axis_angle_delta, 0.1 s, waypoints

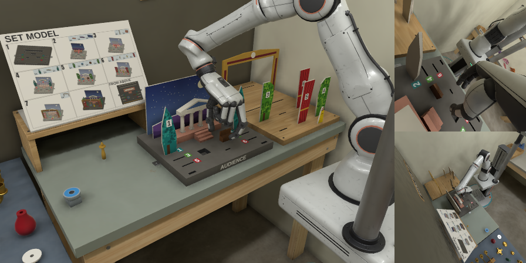R 471 182 898, -4 15 -99, -88 -47 -3, 62, tips 21 25 177, 34 108 178, 9 108 178, -14 57 94, -30 56 84. Base. Camera -344 761 1436, 76 -44 -48, -50 -86 1

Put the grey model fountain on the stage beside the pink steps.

position: -4.6 6.1 0.1; rotation: -0.01 -0.05 1.00 22.1; gripper: 6.1; thumb: 0.0 0.0 0.0; index: 0.0 0.0 0.0; middle: 0.0 0.0 0.0; ring: 0.0 0.0 -0.1; little: 0.0 0.0 0.0
base: 0.0 0.0 0.0
